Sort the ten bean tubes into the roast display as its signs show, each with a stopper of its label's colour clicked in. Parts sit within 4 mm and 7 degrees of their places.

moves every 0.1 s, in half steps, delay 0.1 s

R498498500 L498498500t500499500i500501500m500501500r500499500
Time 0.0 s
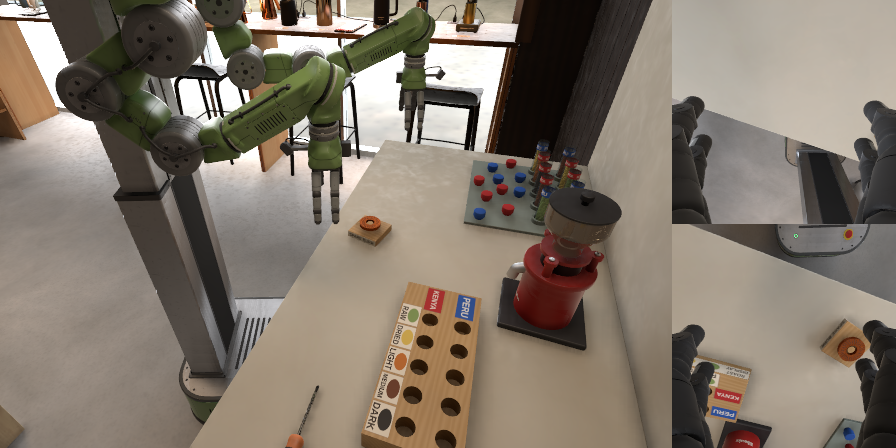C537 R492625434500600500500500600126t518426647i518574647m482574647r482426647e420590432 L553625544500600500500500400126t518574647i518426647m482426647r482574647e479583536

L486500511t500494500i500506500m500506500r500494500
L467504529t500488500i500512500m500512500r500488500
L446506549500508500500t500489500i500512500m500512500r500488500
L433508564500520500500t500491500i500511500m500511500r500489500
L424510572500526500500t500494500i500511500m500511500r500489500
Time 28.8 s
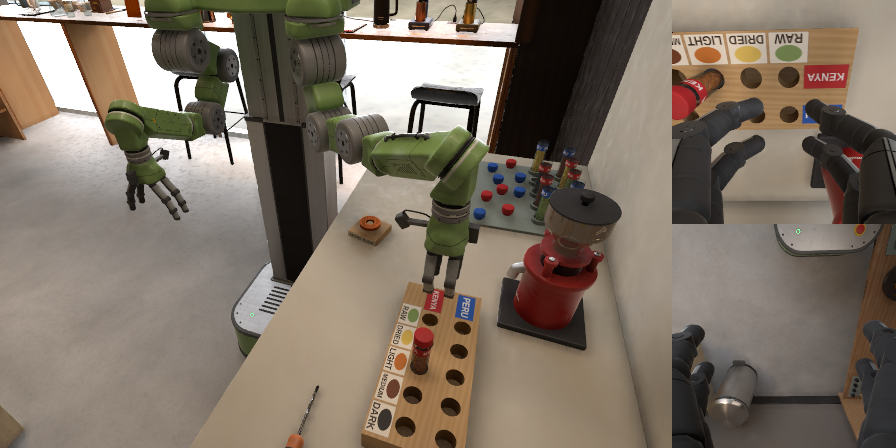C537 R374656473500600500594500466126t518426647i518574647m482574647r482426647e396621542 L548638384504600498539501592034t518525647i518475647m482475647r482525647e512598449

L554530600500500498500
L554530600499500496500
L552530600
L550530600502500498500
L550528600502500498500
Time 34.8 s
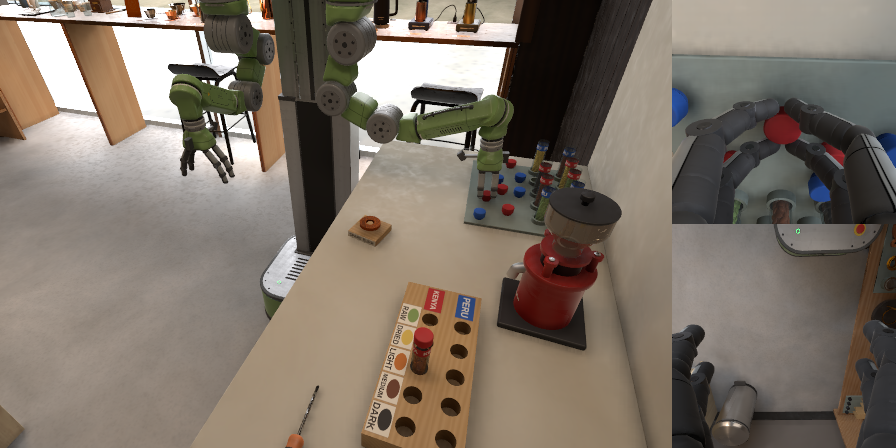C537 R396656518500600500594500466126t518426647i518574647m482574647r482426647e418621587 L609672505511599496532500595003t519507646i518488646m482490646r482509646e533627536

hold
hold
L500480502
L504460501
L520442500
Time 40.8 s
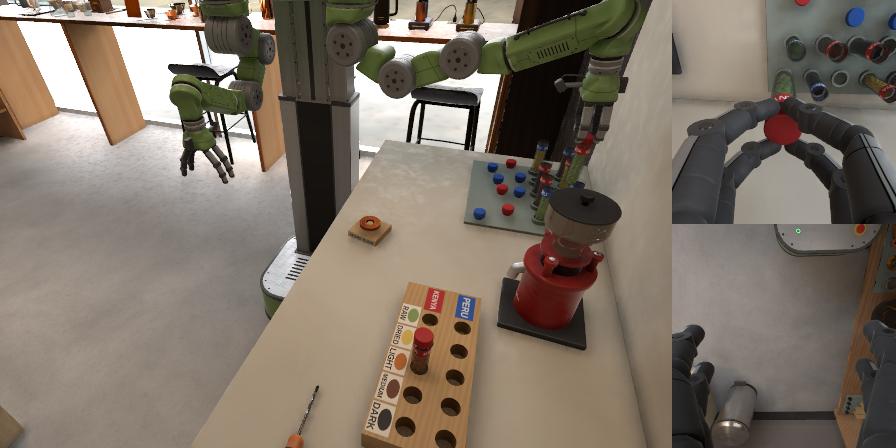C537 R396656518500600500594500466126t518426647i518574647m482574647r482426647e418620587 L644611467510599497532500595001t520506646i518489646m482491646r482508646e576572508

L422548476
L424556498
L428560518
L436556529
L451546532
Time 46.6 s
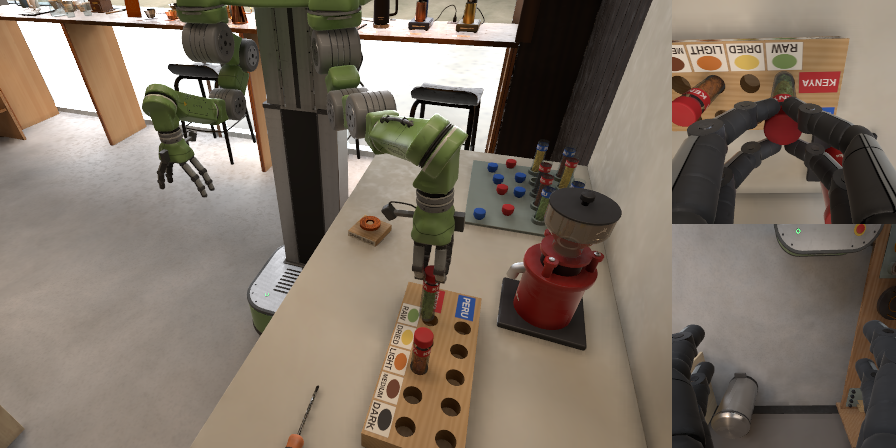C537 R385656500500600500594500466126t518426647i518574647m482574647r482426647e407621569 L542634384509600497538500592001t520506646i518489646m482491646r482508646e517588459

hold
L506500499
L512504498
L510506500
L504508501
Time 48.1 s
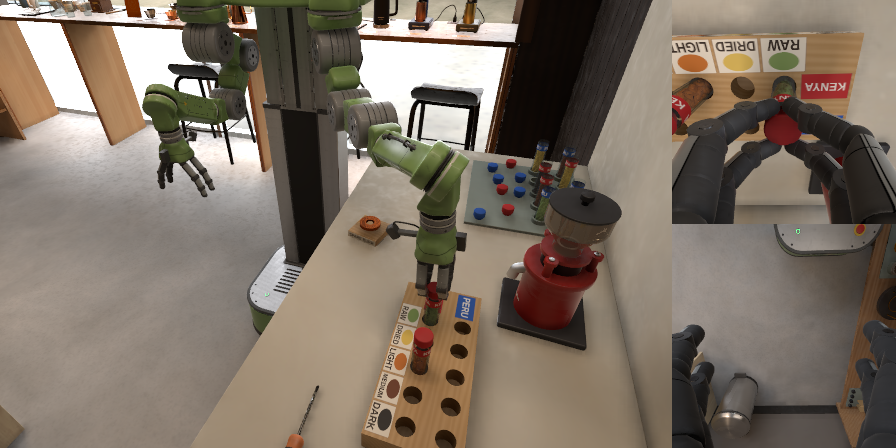C537 R385656500500600500594500466126t518426647i518574647m482574647r482426647e407621569 L545645384509600496538500592001t520506646i518489646m482491646r482508646e518594460

Li500518492m500516493r500484492
Lt499496497i500511495m500509495r500491495
Lt499509500i500497499m500495499r500505499
Lt499517501i500488500m500486501r500515501
Lt499518501i500485501m500484502r500516501
Lt498513501i500486502m500484503r500514502
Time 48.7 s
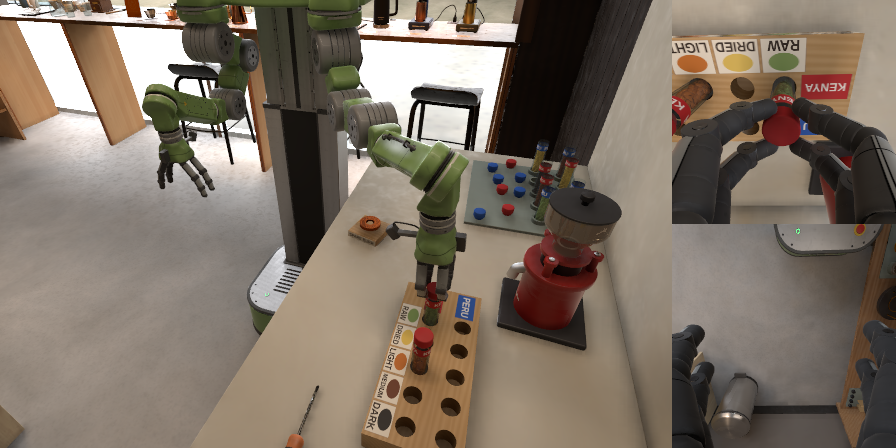C537 R385656500500600500594500466126t518426647i518574647m482574647r482426647e407621569 L545645384509600496538500592018t520518646i518484645m482485645r482516646e518594460

Lt499504500i500489501m500487501r500506500
Li500492501m500491501r500501500
L498494502i500501500m500499500
L498474502m500504500
L502458510500500502500i500504500
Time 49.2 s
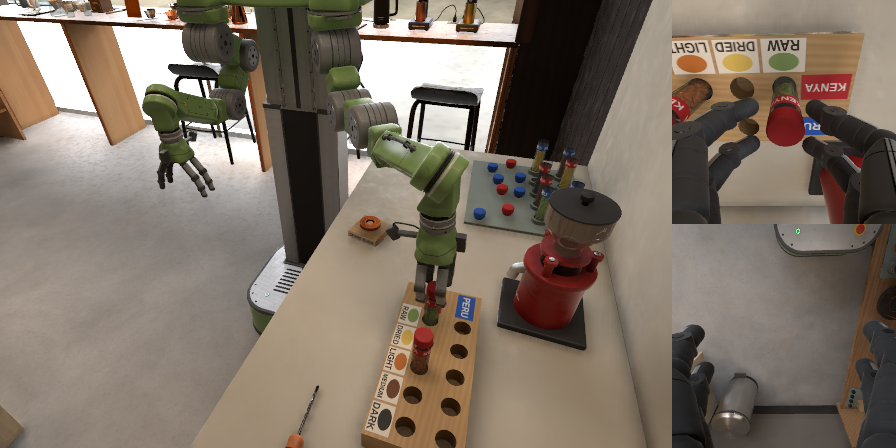C537 R385656500500600500594500466126t518426647i518574647m482574647r482426647e407621569 L545645384509600496538500592037t518525646i518472647m482471647r482525646e518594460

L517452533
L534462561
L546476583502500502500i500501500
L555490597502498502500
L560504600502496502500e521532565
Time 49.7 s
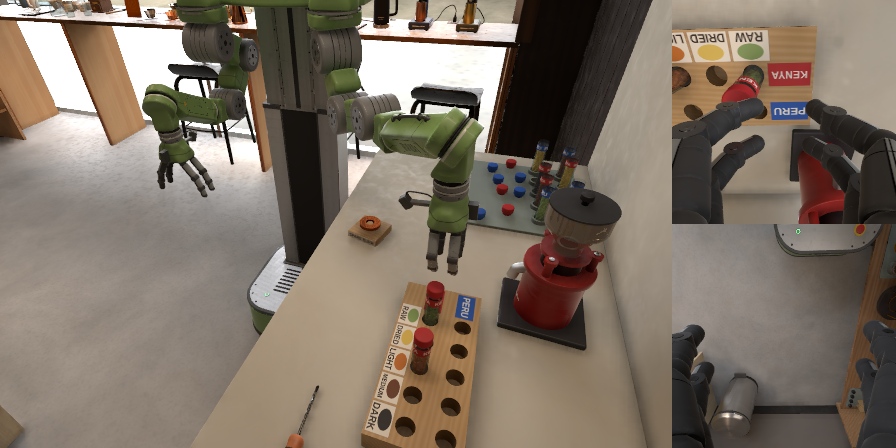C537 R385656500500600500594500466126t518426647i518574647m482574647r482426647e407621569 L552636397508600496538500592034t518525646i518475647m482475647r482525646e520593467

L560512600502496502500
L560518599502496502500
L557520597502496502500
L559522597502494502500
L560524599502494502500
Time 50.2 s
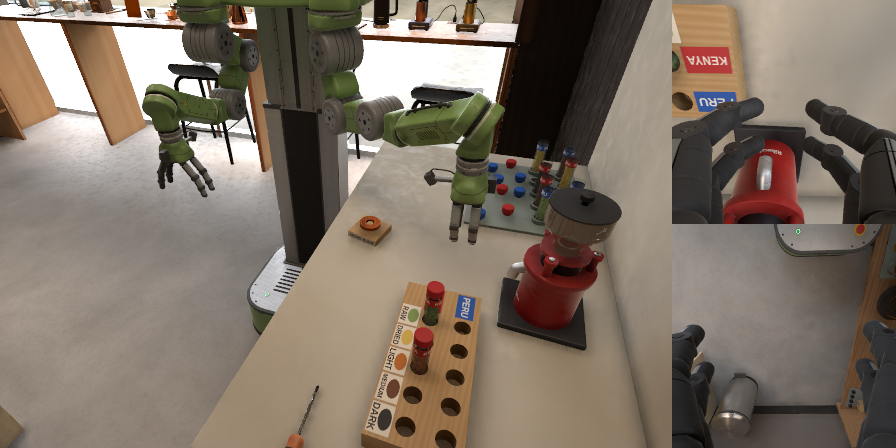C537 R385656500500600500594500466126t518426647i518574647m482574647r482426647e407621569 L568640422506600497535501594033t518525646i518475647m482475647r482525646e524601485

L558526599502494502500
L557524597502494502500e513528546
L557524595502494502500e514528542
L557524597502494502500e514524542
L557524597502494502500e514522540
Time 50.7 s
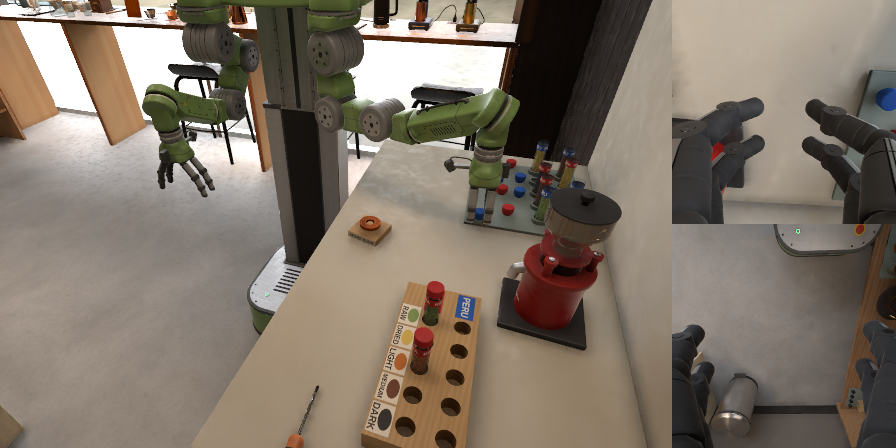C537 R385656500500600500594500466126t518426647i518574647m482574647r482426647e407621569 L584647448505600498530501595033t518525646i518475647m482475647r482525646e528608499

L557524595502494502500
L557524595500494502500
L555524595500494500500
L555524597502494500500
L555522595502494500500
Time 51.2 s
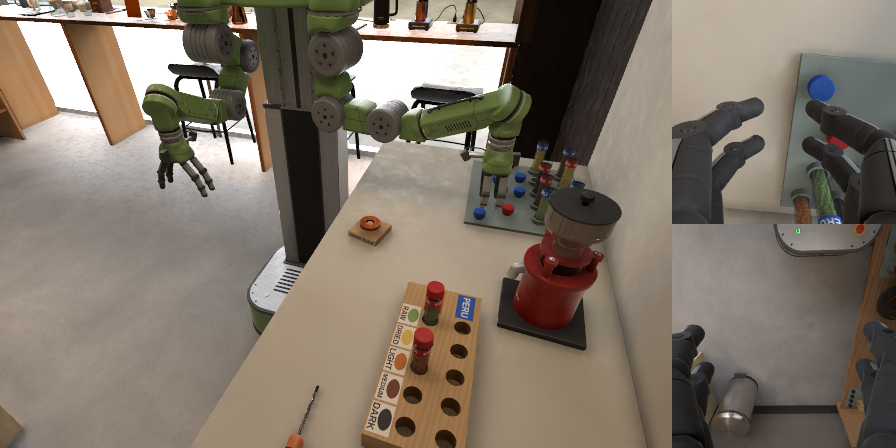C537 R385656500500600500594500466126t518426647i518574647m482574647r482426647e407621569 L599654473503600498524501597033t518525646i518475647m482475647r482525646e532613509

L555522593502494502500
L555522593
L554522589500496500500
L551520586500496500500
Re500498500 L546518579e533514524
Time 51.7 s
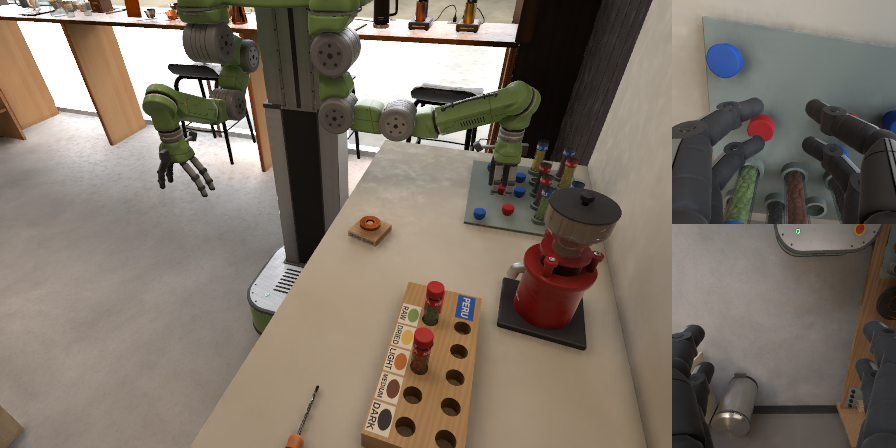C537 R385656501500600500594500466126t518426647i518574647m482574647r482426647e407621569 L614661497501600499520501598033t518525646i518475647m482475647r482525646e540616516

L540516572502498500500
L534514559
L525512546500498500500
L513506526
L504500509
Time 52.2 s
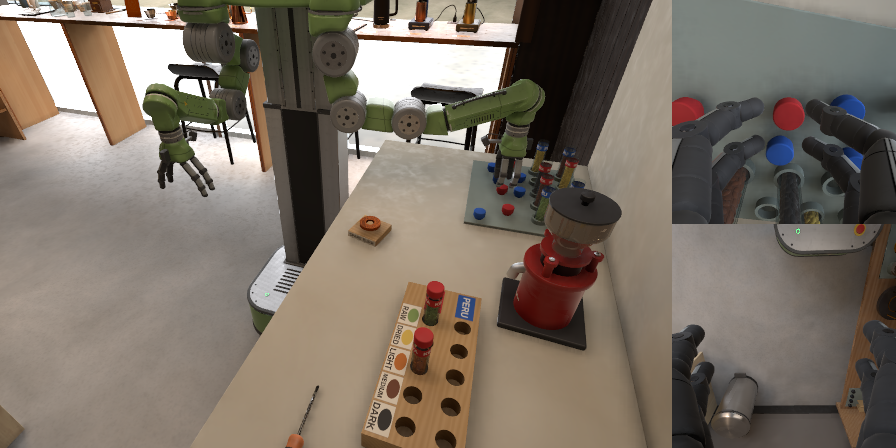C537 R385656501500600500594500466126t518426647i518574647m482574647r482426647e407621569 L623665514500600499518501598033t518525646i518475647m482475647r482525646e548618522

hold
L498498498502500500500
hold
L498502500t500498500i500503500m500503500r500498500
L500516500t500495500i500505500m500505500r500496500
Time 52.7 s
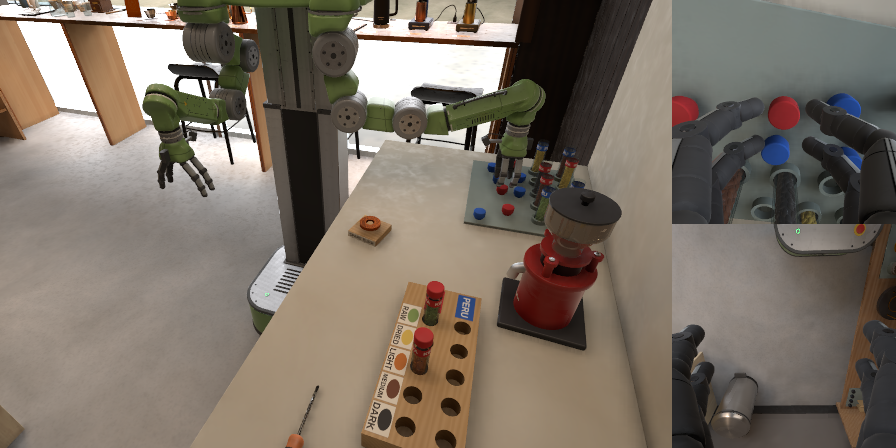C537 R385656501500600500594500466126t518426647i518574647m482574647r482426647e407621569 L624665514500600500518500598033t518525646i518475647m482475647r482525646e549618523

L500532500i500505500m500505500r500496500
L498532500t500495500i500505500m500505500r500496500
L498522500t500495500i500505500m500505500r500496500
Lt500495500i500505500m500505500r500496500
L498502500t500495500i500505500m500506500r500496500
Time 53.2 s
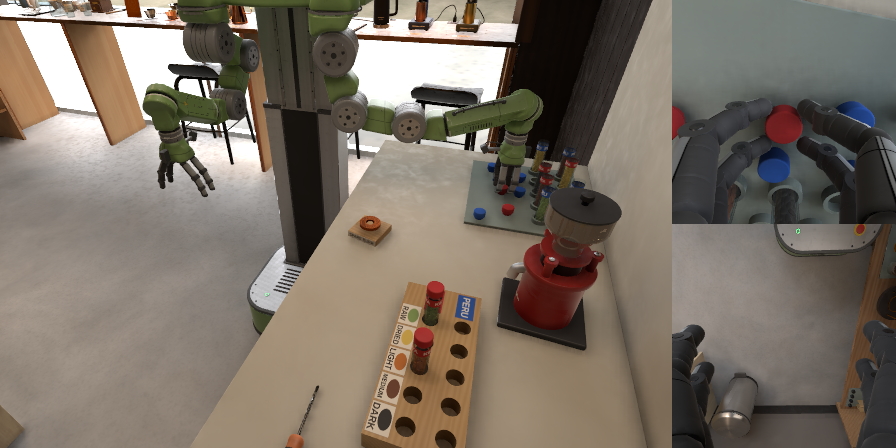C537 R385656501500600500594500466126t518426647i518574647m482574647r482426647e407621569 L624672514500600500518500598018t518517646i518483647m482482647r482519646e548621523

Lt500495500i500506500m500506500r500496500
Lt500495500i500506500m500506500r500496500
Lt500501500i500506499m500501499r500496500
Li500500499m500500499r500496500
Lt500498499i500503499m500503499r500499500
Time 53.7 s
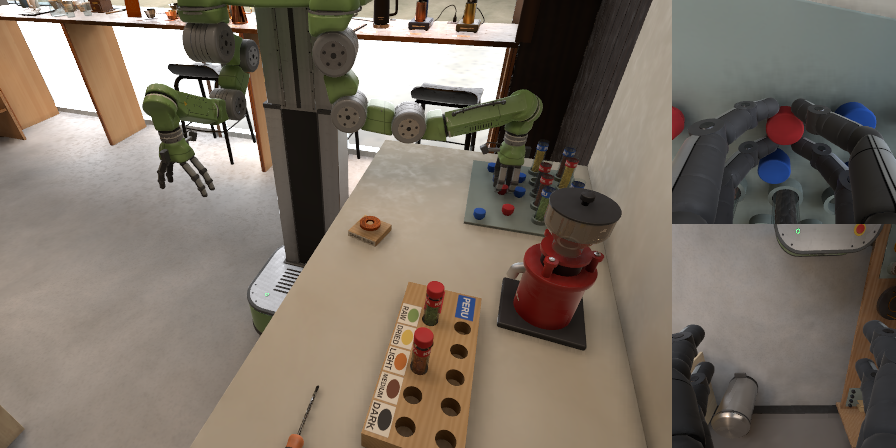C537 R385656501500600500594500466126t518426647i518574647m482574647r482426647e407621569 L624672514500600500518500598009t519513647i518488647m482487647r482515647e548621523

Lt500492497i500510496m500511496r500493497
L498498498t500488496i500515494m500516494r500488495
Lr500487494
L500498498t500492497m500512495
Lm500512495r500489495
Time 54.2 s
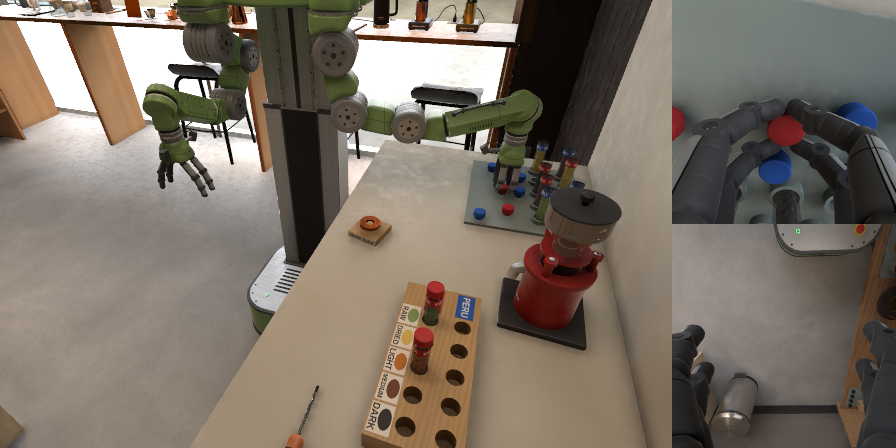C537 R385656501500600500594500466126t518426647i518574647m482574647r482426647e407621569 L624672513500600500518500598000t519509645i518493645m482490646r482513646e548621523

hold
hold
L498470500
L500440500
L512418498500502500500t499494497i500510495m500512494r500488495
L526408497500504500500m500512495
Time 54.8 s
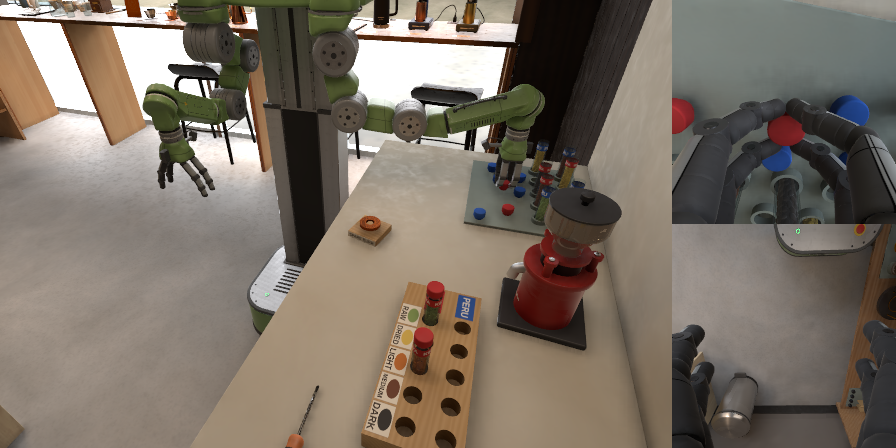C537 R385656501500600500594500466126t518426647i518574647m482574647r482426647e407621569 L624666513500600500518500598000t519509645i518493645m482491646r482513646e549618522

L540404496500506500500i500509496
L550408495500508500500
L555420491500510500500
L557434491498510500500
L557458491498510498500i500510495
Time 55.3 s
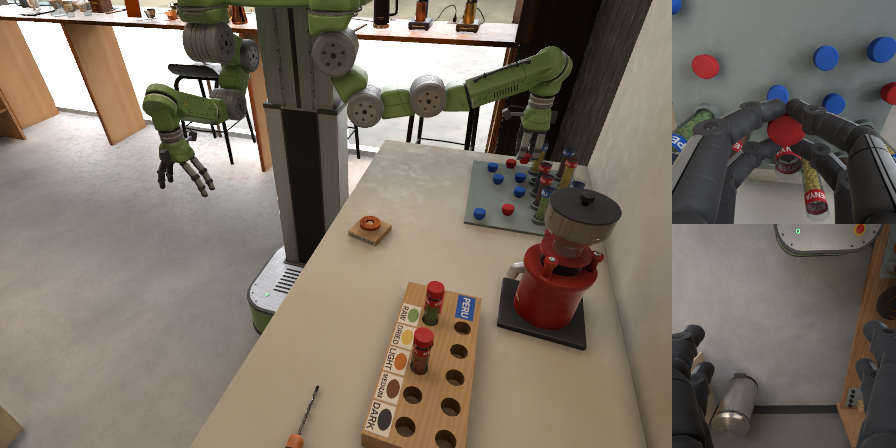C537 R385656501500600500594500466126t518426647i518574647m482574647r482426647e407621569 L635643512500600500524500597000t519508645i518493645m482491646r482513646e561599521

L556480493500510498500t499493497i500512495m500514494r500486495
L546504493502508498500t499491496i500514493m500516492r500484493
L536518495m500517492r500483493
L520518498500502498500i500514493
hold
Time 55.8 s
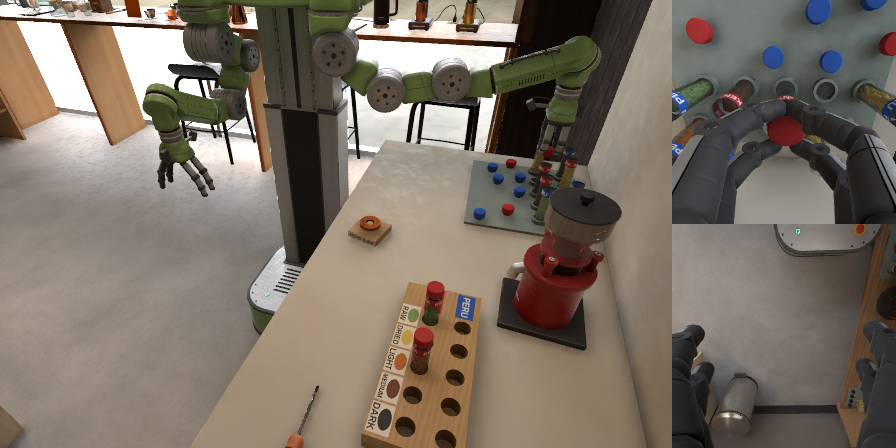C537 R385656501500600500594500466126t518426647i518574647m482574647r482426647e407621569 L649639510499600500531500595000t519508645i518494645m482491646r482513646e574590519

Lt499493497i500511495m500514494r500486495
Lt499495498i500509496m500511495r500489496
L498500500500500498500
L498506498
L495512497
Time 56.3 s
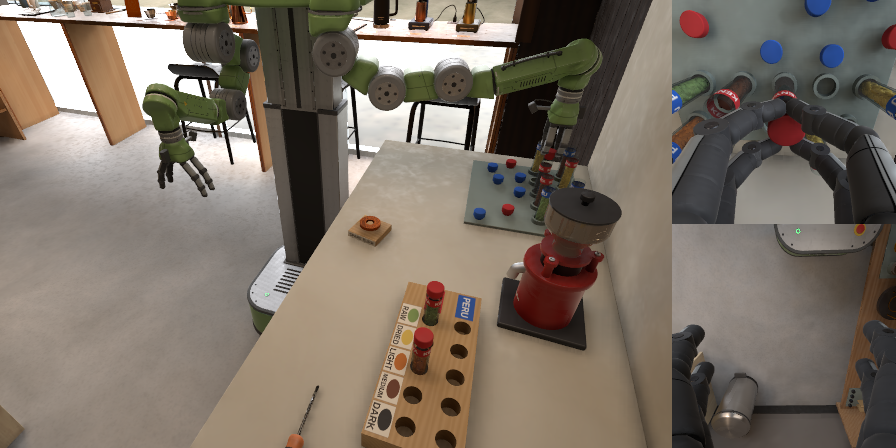C537 R385656501500600500594500466126t518426647i518574647m482574647r482426647e407621569 L650640510500600500532500595000t519508645i518494645m482491646r482513646e574590519

L495516497
L496520501
L496526503
L496534501
L496542501
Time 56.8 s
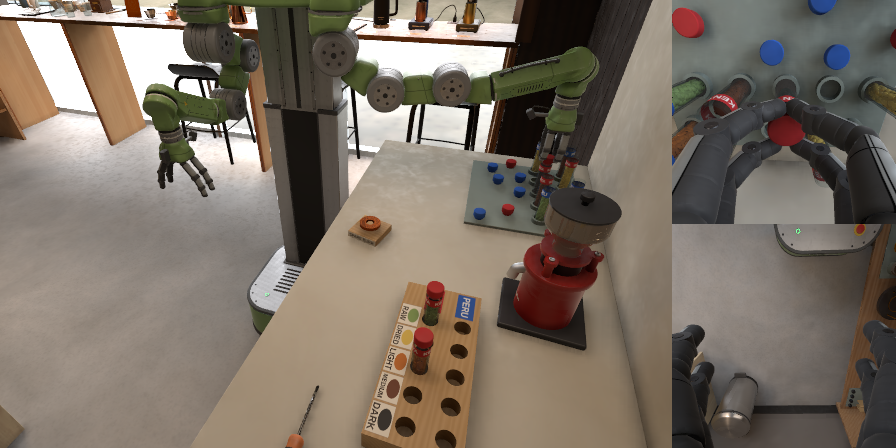C537 R385656501500600500594500466126t518426647i518574647m482574647r482426647e407621569 L649645509500600500532500595000t519508645i518494645m482491646r482513646e573594519

L492556502t499493497i500511495m500513494r500487494
L494558501t499492497i500512495m500515494r500485494
Re500498500 L496550499t499492496i500514494m500516493r500483494e498528500
L498524500e500510500
L500498500i500513494r500483494e504492501
